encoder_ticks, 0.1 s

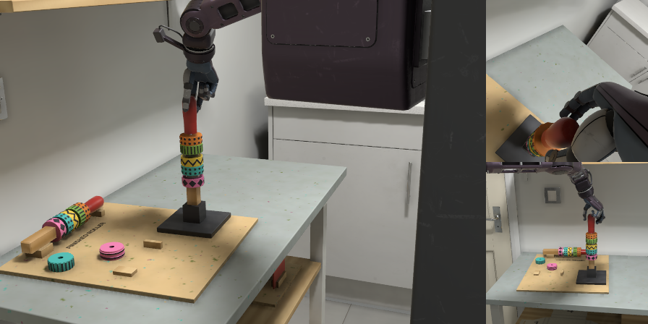R joints 89 56 -110 67 74 -60 96, 571 -425 282, 8 29 -95, 31 -91 -26, 40, tips 13 13 104, 20 65 105, 6 66 105, -8 34 54, -18 33 50. Torso joints 882. Base. Camera -188 607 541, 50 -82 -29, -86 -51 -2
3060,2684,793,2811,2887,1360,3138,40,13,13,104,20,65,105,6,66,105,-8,34,54,-18,33,50,882,0,0,2048

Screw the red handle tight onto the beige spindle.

3049,2667,813,2746,2955,1398,2716,40,13,13,104,20,66,105,6,66,105,-8,34,55,-18,33,50,882,0,0,2048
